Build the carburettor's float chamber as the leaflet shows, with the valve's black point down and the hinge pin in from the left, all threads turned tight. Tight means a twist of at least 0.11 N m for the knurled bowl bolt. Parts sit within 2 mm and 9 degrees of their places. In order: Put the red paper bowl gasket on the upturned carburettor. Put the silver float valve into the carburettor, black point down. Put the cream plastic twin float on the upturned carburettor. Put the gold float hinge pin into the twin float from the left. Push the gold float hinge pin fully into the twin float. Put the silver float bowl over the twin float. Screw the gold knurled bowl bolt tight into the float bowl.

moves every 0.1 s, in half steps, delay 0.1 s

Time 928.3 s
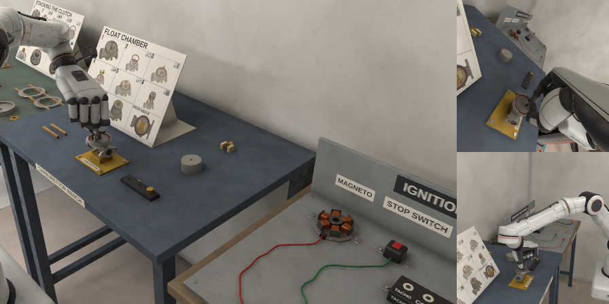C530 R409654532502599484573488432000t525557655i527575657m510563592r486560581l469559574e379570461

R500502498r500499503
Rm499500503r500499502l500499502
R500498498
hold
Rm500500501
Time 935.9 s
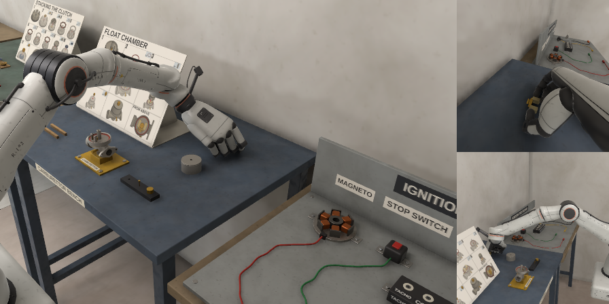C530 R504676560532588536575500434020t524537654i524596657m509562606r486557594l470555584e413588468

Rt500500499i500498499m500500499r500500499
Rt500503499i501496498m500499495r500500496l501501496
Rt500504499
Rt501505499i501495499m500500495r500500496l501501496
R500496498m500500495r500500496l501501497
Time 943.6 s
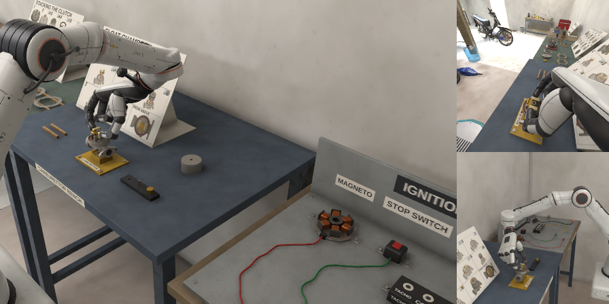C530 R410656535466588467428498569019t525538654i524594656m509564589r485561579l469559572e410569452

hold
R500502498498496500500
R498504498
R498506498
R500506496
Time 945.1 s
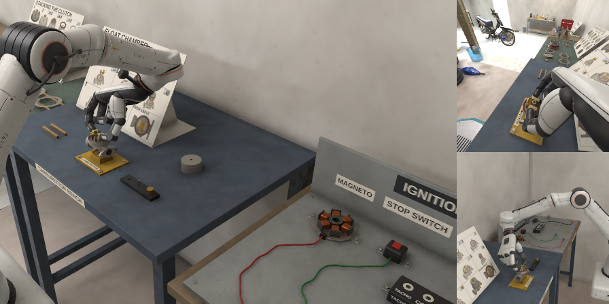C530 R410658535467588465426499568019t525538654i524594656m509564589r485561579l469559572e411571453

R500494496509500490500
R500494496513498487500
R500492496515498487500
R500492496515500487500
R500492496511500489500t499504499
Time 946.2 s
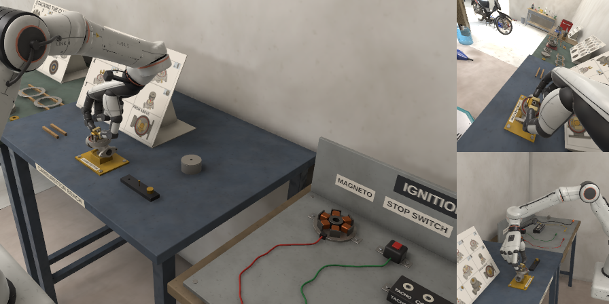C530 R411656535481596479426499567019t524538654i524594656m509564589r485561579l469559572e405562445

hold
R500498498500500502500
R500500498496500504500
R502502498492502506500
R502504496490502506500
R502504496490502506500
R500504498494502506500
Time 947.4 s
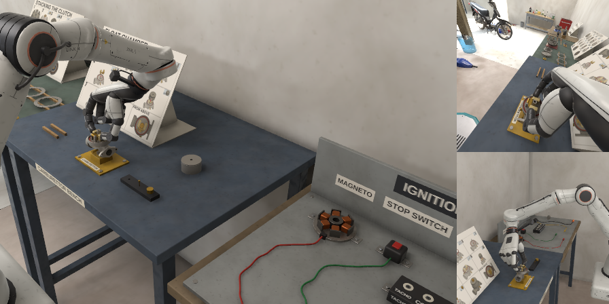C530 R411658535474593473427499568019t524538654i524594656m509564589r485561579l469559572e407565449

Rt500502499i500498499
Rt500499500i500499500l500500501
Ri500501500l500500501
Rt500499500i500502500l501500500
Rt500498500i500503500l501500500
Rt500497500i500503500
Rt499495501i499505500m500498506r500498505l501497503
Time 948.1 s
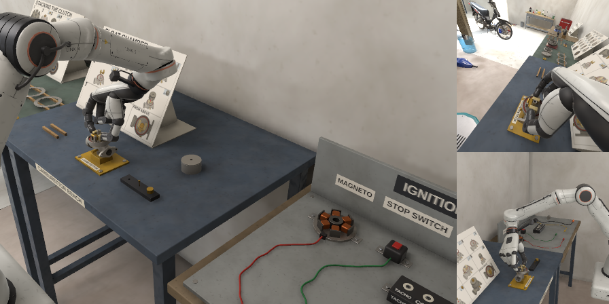C530 R411658535474593473427500568022t524536654i524596656m509564589r485561579l469560572e407565449

Rt499496500m500499508l500498504
Rm500499508r500498510l501497508
Rm499500509r500499507l501500505
Rm499500508r500500505l501500503
Rm500500506r500500503l501500502
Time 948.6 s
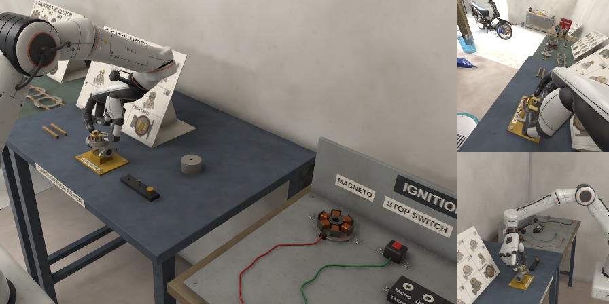C530 R411658535474593473427500568029t523532654i523601657m509562599r485558589l469556580e407565449

Rr500500503l500500502
Rl500500502
Rm500500501r500499502l500500502
hold
Rl501499502
R500496498
R500490498
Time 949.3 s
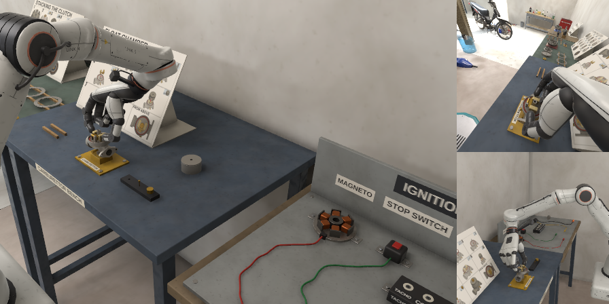C530 R411658535474593473427500568029t523531654i523601657m509562606r486557594l469556584e407565449

R500482498
R502472498
R504464496502506500500t501508500i501494500
R508460496504512502500t501514500i501489500
R516466493510522501500t501513500i501488500
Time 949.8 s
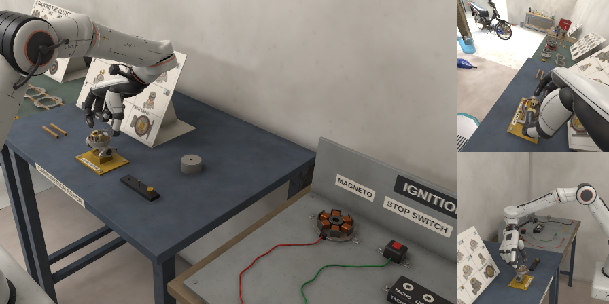C530 R411653535473593474428499570027t523533654i523600657m509562606r486557594l470555584e407564447

R522476493514532501500t501509500i502488500
R527484489518542499500i501495500
R533496486520548497500t500503500i500495500
R537504482520554493500t500493500i500498500
R537512478516554491500t500497499i501494498m500500498r500500498l501500498
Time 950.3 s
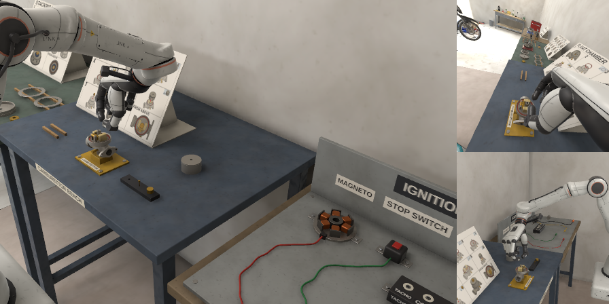C530 R417648534468595496454488588005t525548655i525586657m509562605r486557594l470555584e402554432

R537516474513556487500t500502500i500498500m499500500r501500500l501500500
R537520474513556485500t500507500m500500501
R535520470509556486500t500502500i499500500m500500501r500500501l500500501
R532522468505556486500t500502499i500497498m500500498r499500498l500500499
R532522464501558486500t500499500i500500499m499500500r499500500l500500501
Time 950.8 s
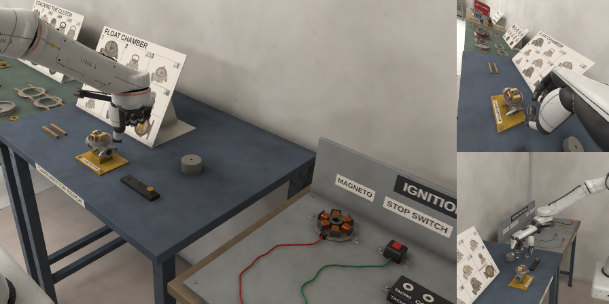C530 R428652530481596521502478598002t524549654i525583657m509562605r486557594l470555584e390547413

R532522460497558486500t500502500i500498500m500500499r500500499l500500499
R530520458495556490500t500504499i500497499m500500496r500500496l501501497
R526518459494552492500
R524516463492546494500t500500501i500502501m500500503r500500502l500500502
R518510469492534496500m499500503r500500503l500500503
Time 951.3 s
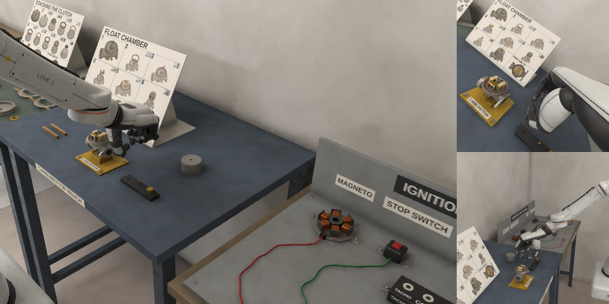C530 R437658520501597525549478584000t524552653i526579655m509562601r486557590l470556581e381545401

R513508475492526498500m499500503r500500503
R509508478492522500500m499500502r500500501l500500501
R507508480492522502500
R509506480492522502500
R512506469488532505500
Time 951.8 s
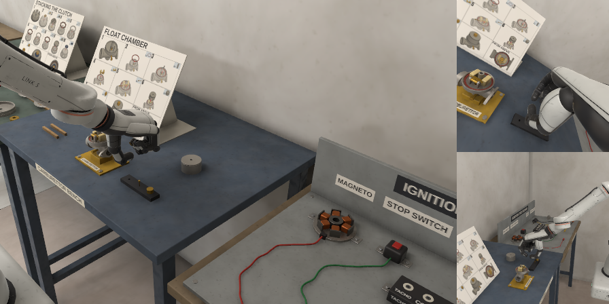C530 R442660513507598518570483569001t524550655i526583657m508561605r486557594l469556584e379545399

R518508457484546507500l501500500
R514514455484546509500
R508518460485540511500i501500500
R504520468486530509500
R503518480490520506500
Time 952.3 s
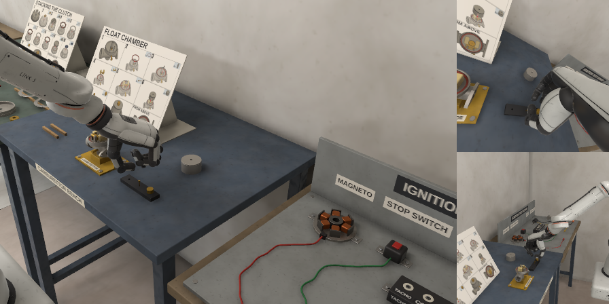C530 R445664502503600505591495540001t524550655i526583657m508561606r486557594l470556585e380545401

R503518490494512504500
R502514496i499500500
hold
Rm501500500
Ri499500500
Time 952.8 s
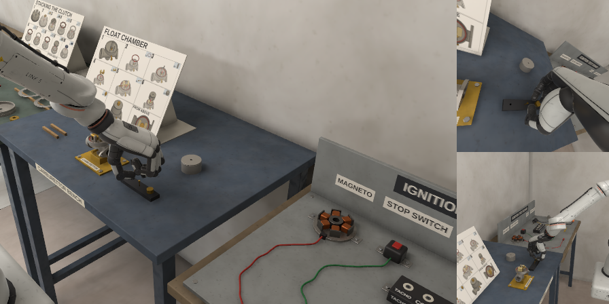C530 R445668499500600500595500531001t524550655i526583657m508561606r486557594l470556585e382545405

hold
hold
R502502500
R504506500
R504510502
R502512502
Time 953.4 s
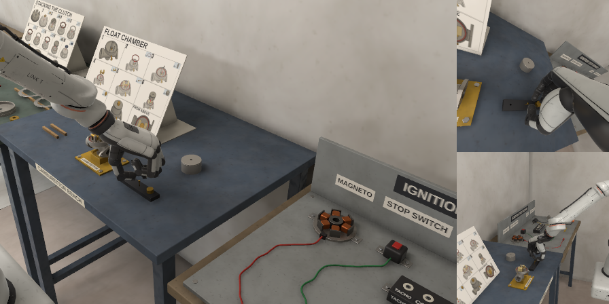C530 R445669499500600500595500531001t524550655i526583657m509561606r486557594l470556585e382545406

R500512500
R500512500
R502508500500500498500
R502504498
R500500498500500500500
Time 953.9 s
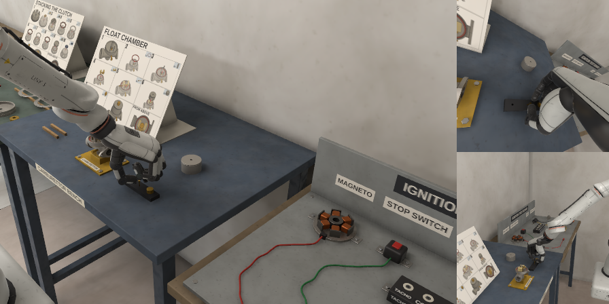C530 R446672500501600500595500531001t524550655i526583657m509561606r486557594l470556585e383546409

hold
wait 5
R498498500m499501500
R498498502t500503500i501497500
R498500502t500505500i501495500
R500500500t500505500i501494500
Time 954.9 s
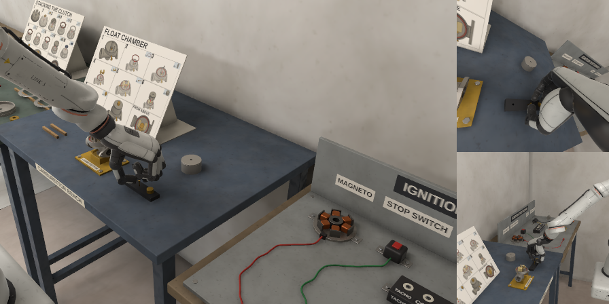C530 R445672500500600500595500531001t524550655i526583657m508562605r486557594l470556585e384546409

Rt500504500i501494500
Rt500504500i501495500
Rt500504500
Rt500500499i500498499
Rt500502498i499496497m501500498r500501499l500500499
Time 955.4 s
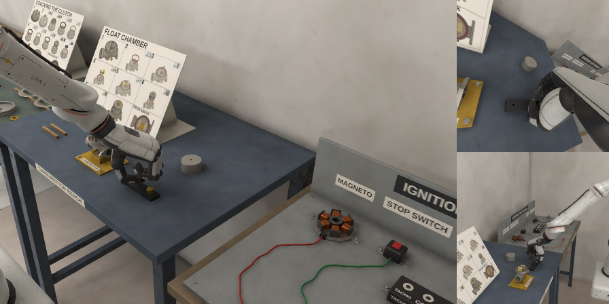C530 R445672500500600500595500531000t524556655i527576658m508562606r486557594l470556585e384546409

Ri500495497m501499495r500501496l500500496
R500496498t501504498r500500496
R500490498t501505498i501495498m500500495r500500496l501501496
R500484498i501496498m500500495r500500496l501501496
R500482500t500503498i500498499r500500496
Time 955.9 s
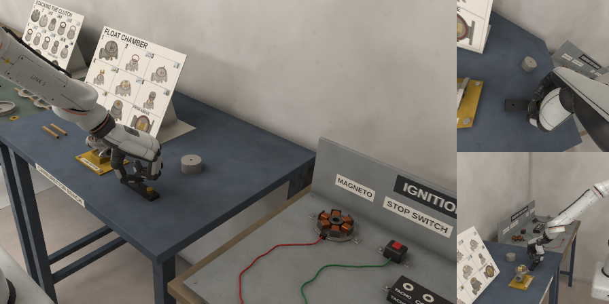C530 R445671500500600500595500531000t524556655i527575657m509561600r486557589l470556580e383545409

R500482500m500500496r500501496l500501497
R500484498m500501497
R500490498r499502498
R500494498
hold
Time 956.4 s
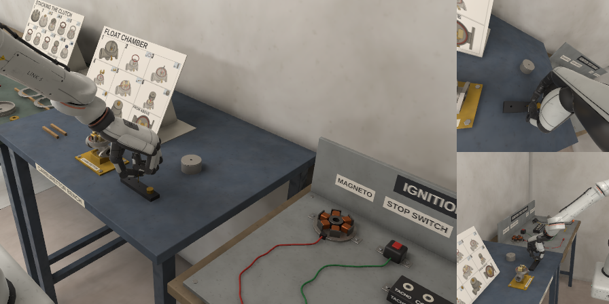C530 R445667500500600500595500531000t524555655i526575657m509563594r486558584l470558576e382545406

hold
hold
R500494500498498500500t501504498i501497498
R498488504496496498500
R489480515490492495500
R479474525480484491500m500500499r500501499
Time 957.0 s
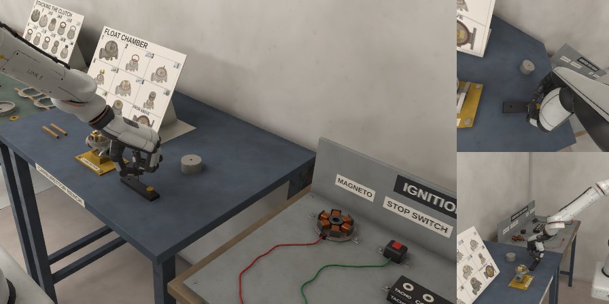C530 R445666500501600498595500533000t524556655i527575657m509563594r486559584l469558576e382545406

R466468538467476486500l501500499
R454464550457470482500t500505498i500496498m500500498r500501498
R447464557451468480500m500501497r500501497l500501498
R441464559449466479500t501506497i501495497l500501498
R435464559447466477500i501494497m500501498r500501498l500501498
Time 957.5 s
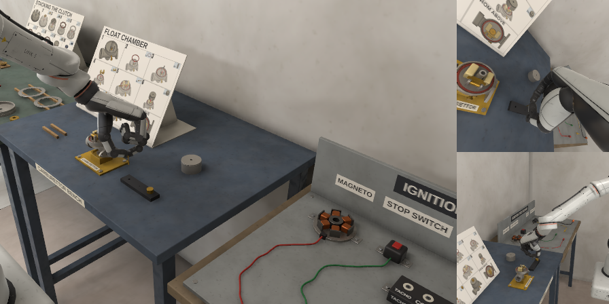C530 R436657510518593469585501552000t524556655i526575657m509563592r486560582l469558575e383547418

R433466559445468475500r500501498
R433470559445470473500m500500499
R429472560446472471500t501507497m500500499
R427478558446474471500
R429488554444476469500
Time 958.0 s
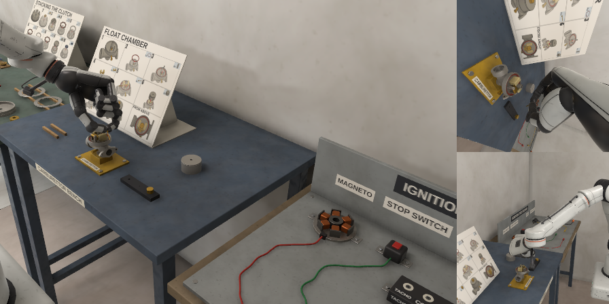C530 R420646525552561440568513572000t524556655i526575657m509564590r486561580l469559573e375557444

R429504554444476467500
R431518552446480467500
R444532541452484470500
R457542530461488474500
R475540517473494479500
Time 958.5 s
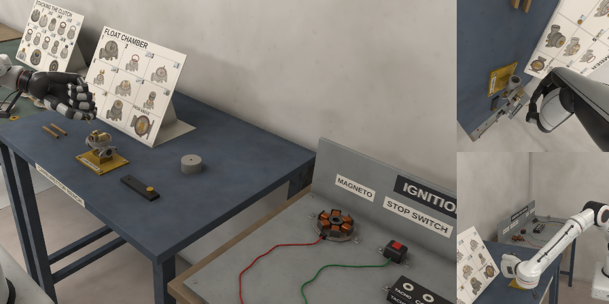C530 R402645539574512434560531574000t524556655i526575657m509564589r486561580l469559573e361579467

R488534507483496487500
R500522498492498492500t500505497i501495497l500500499
R506512494
Rt500503498i501497498m500500501r499500501l501500501
Rm500499503r500499502l501499502
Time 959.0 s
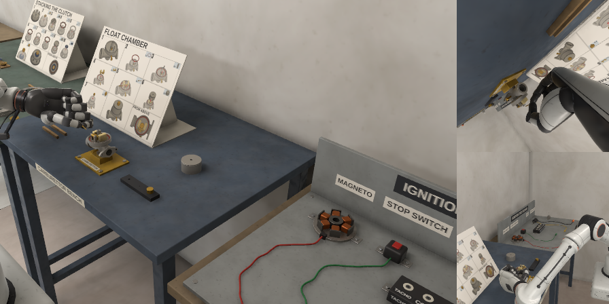C530 R399652542577494436562534571000t524556655i526575657m509564589r486561579l469559572e357591474

Rm500499504r500499503l501499503
Rm500499504r500499503l501499503
hold
hold
R502500496498498500500
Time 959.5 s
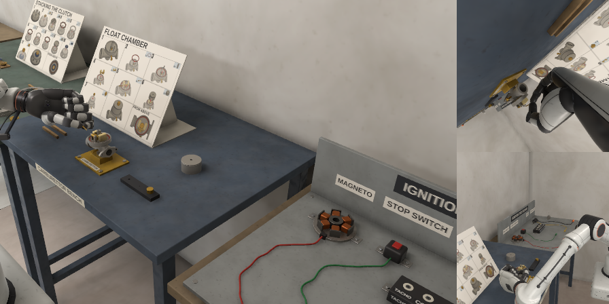C530 R400652542577494436562534571000t524556654i527575657m509562594r486560583l469558576e357591474

R502502494498494498500
R503504490498492498500
R505504488498490498500
R507504488500490498500
R507504490500492498500
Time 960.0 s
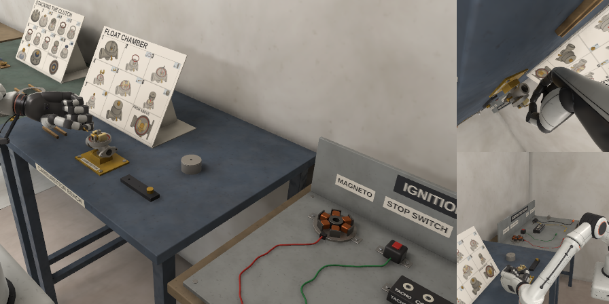C530 R401653541580491441558535574000t524556654i527575657m509562594r486560584l469558576e357588472

R506502492
hold
hold
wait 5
R502496496
R504496494
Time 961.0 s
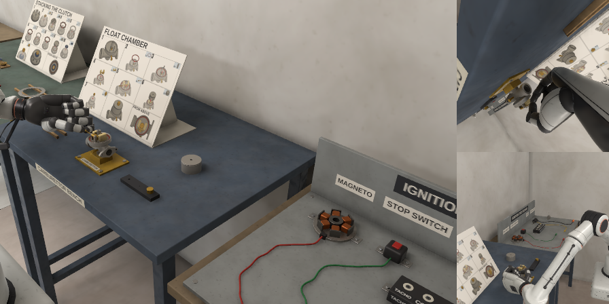C530 R402654540582491444556535575000t524556654i527575657m509562594r486560584l469558576e357586471

R506498494
R508498492
R508498492
R506498492
R506498492
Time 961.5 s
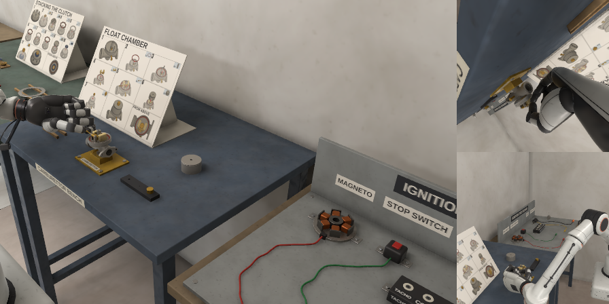C530 R403654538582490444556535575000t524556654i527575657m509562594r486560584l469558576e357585470

R508498492
R508498492
R506498492
hold
R500498498t501504498i500496498
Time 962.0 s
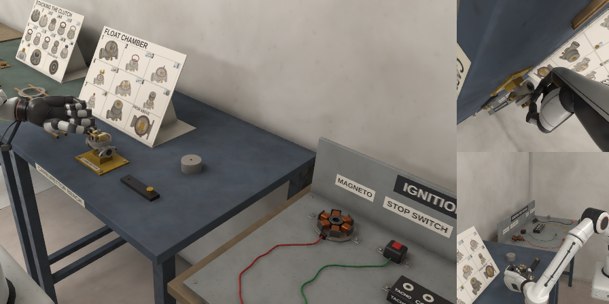C530 R404654537582491444556535576000t524556654i527575657m509562594r486560584l469558576e358583469

Rm500501498r500500498l501500499
Rm500501497r500501497l500501498
hold
Rm500500498l500501498
hold
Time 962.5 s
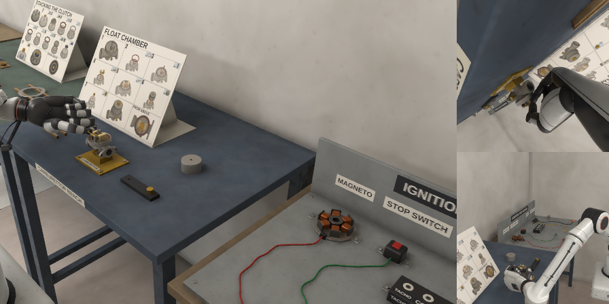C530 R404654537582491444556535575000t524556654i526575657m509563591r486560581l469559574e358583469

hold
R502500498t500502499i500498499
R502500498500498500500t500499500i500501500m500500501l500500501
hold
Rt500498500i500502500
Rt500497500i499503500
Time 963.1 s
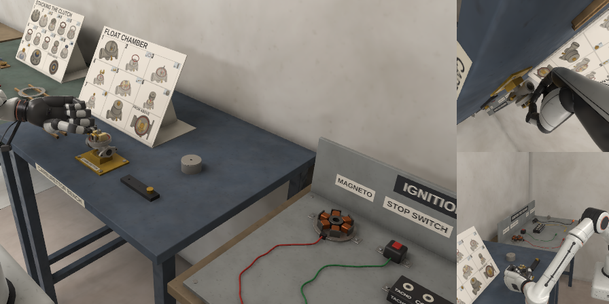C530 R404654537583490444555535576000t524555654i526575657m510563591r486560581l468559574e358583469

Rt500496500i499505500
Rt500498500i499505501
Ri499504501
Rt500501500i499503501
Ri499503501
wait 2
R500498498
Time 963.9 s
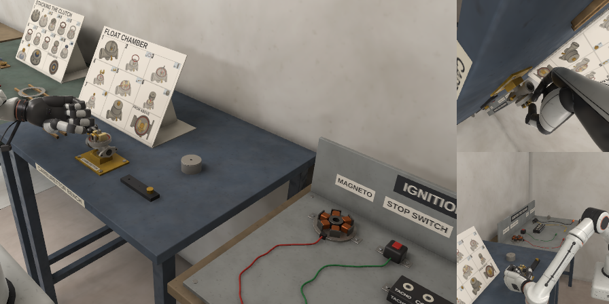C530 R404654537583491445555535576000t524552654i526580656m510563591r486560581l468559574e358583469

R498498500
R496498502504500502500
R492498502508500506500
R492496498512498509500m500499506r500497504l500499502
R494494494519496513500m499500508r500496505l502496505
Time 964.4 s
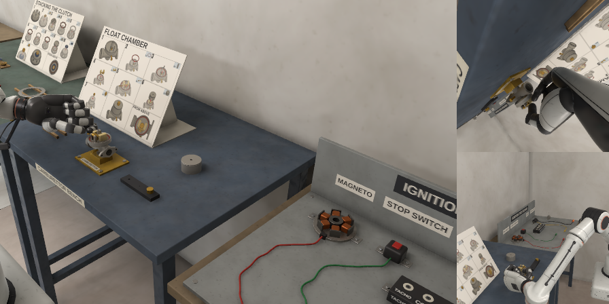C530 R403654538583495444554533577000t524552654i525582657m510563592r486560581l468559574e358583469

R495492490525496517500t500499500r500498509l501498504
R495492488527496519500i500499499m499501505
R495494488527496519500m500500503r500501505l501500502
R497494488527494519500m500500503r500500503l501500502
R497494488525496517500i500499500m500500503r500500503l500500502
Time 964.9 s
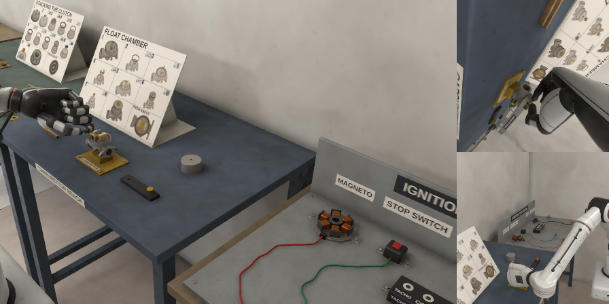C530 R402654536584519450546522586000t524552654i526582657m509563601r486558591l470556579e360573461

R497494490523496515500m500500503l500500502
R500496492515498511500m500500503l500500502
R500498494508500508500l501500502
Rm500500502l501500502
R502498498502500500500
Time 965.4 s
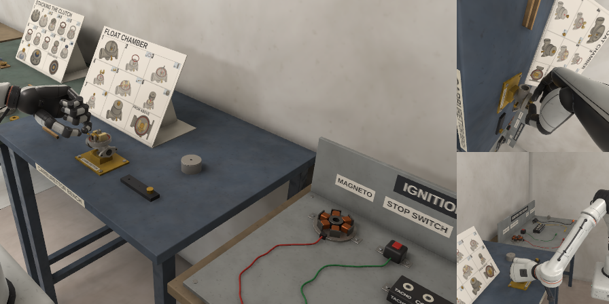C530 R401655535583535456542514590000t524552654i526582657m509562604r486557594l470556583e362565453

R502498498l500499502
hold
hold
hold
Rm499500500
Ri501500500
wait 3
R502500496
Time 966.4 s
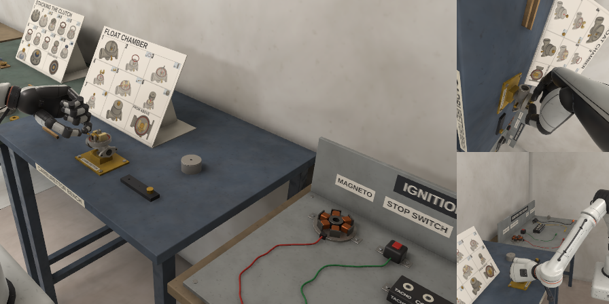C530 R401655535583535456542513590000t524552654i527582657m508562605r486557594l469555585e362565452

R506502494i499500500m501500500
R508504494
R506502494
R506500494
R506496494
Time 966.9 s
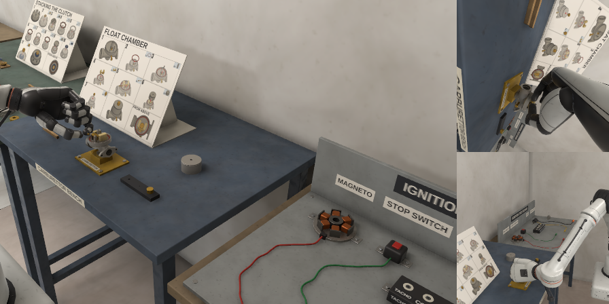C530 R402656534583535456542513590000t524552654i526582657m509562605r486557594l469555585e363564452

R506496492
R506494492
R500498498
R502502498
R502502498
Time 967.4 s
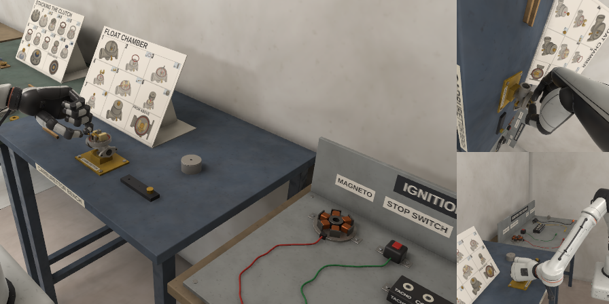C530 R403655534583535456542513590000t524552654i526582657m509562605r486557594l469555585e363564451

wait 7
Ri499500501
hold
hold
R500500498500502500500
R498500500
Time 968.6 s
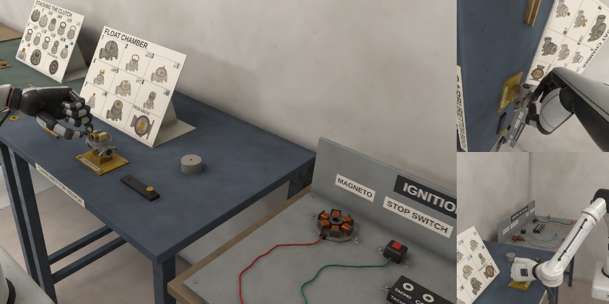C530 R403655534583535456542513590000t524552654i526582657m509562605r486557594l469555585e363564452

R498502500
R498504500
R498504500i500500499
R500502500
R502500498
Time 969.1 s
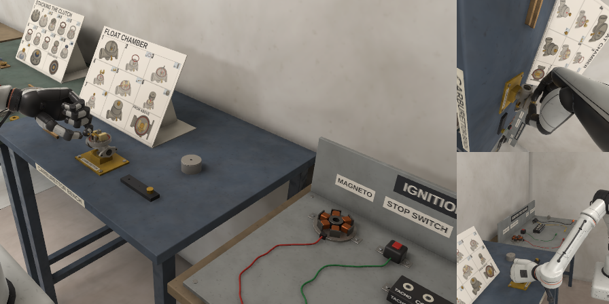C530 R402656534582535455543513589000t524552654i525582657m509562605r486557594l469555585e362565453

R502500498
hold
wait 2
R502498496
R504498494
R504496494
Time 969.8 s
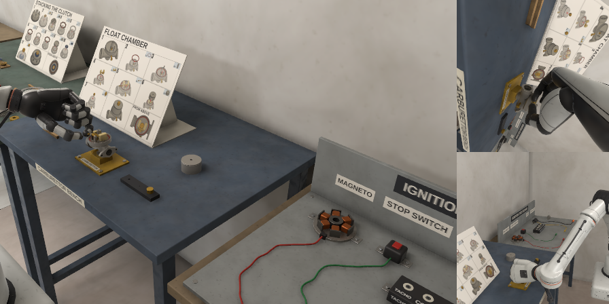C530 R402657534582535455543513589000t524552654i526582657m509562605r486557594l469555585e362565453

R504494494
R504494494
R504494496
R504494496
R506494496
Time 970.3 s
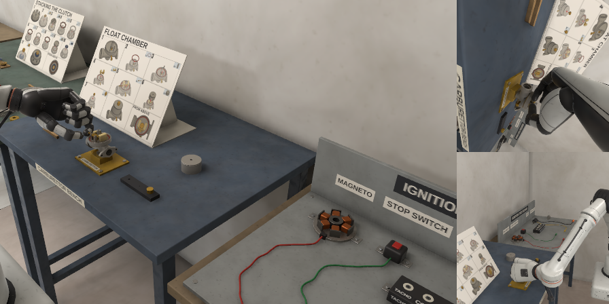C530 R403656534582535455543513589000t524552654i526582656m509562605r486557594l469555585e363564452

R504494494
R504494494
hold
R504496496
R504496496
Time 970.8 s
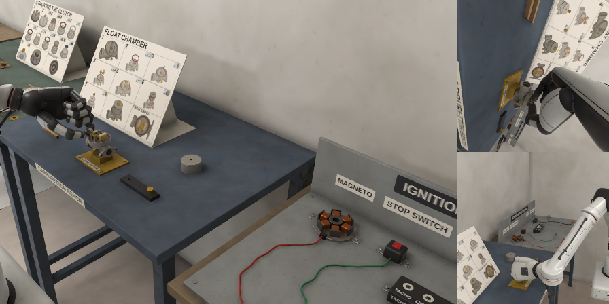C530 R404655533582535455543513589000t524552654i526582656m509562605r486557594l469555585e363563451

R506496494
R506498494
R506498494
R504498494
R506498494
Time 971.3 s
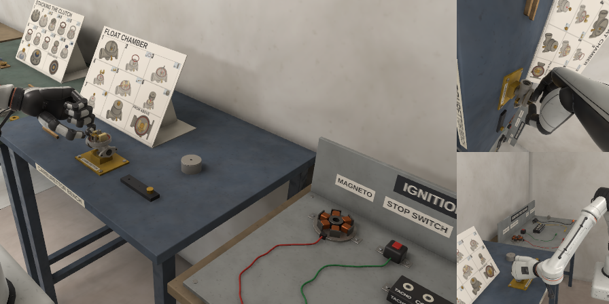C530 R405654532582535455543513589000t524552654i526582656m509562605r486557594l469555585e364563450

Ri500500501
R500498498
R500500498
hold
hold
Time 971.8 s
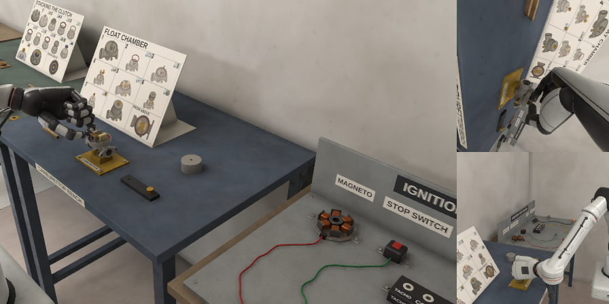C530 R405654532582535455543513589000t524552654i526581656m509562605r486557594l469555585e364563450

hold
hold
R500500500
R498498502t500497500i499504501
R492496506t500492500i498511500
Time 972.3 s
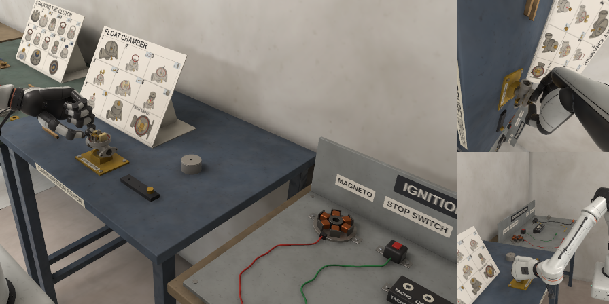C530 R405655532582535455543513589000t524551654i526582657m509562605r486557594l469555585e364563450

R489490511t500487500i498514499
R495480514504502500500t499484501i498515499
R507472516508504502500t497483509i497515509
R533464514514510507500t495485516i498509513
R559460511521518513500t498491513
